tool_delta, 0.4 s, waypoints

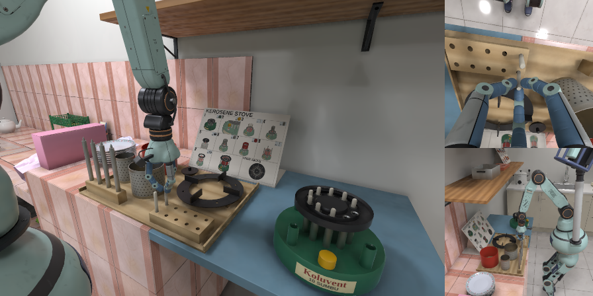R -165 307 550, 0 100 1, -63 -1 78, 7, tips 0 -12 147, 10 6 146, -9 5 147. Base. Camera 406, 0 32 95, 100 -1 0

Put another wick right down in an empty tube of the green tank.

R500500499500500500493t500508496i490494494m511493493 B500500500
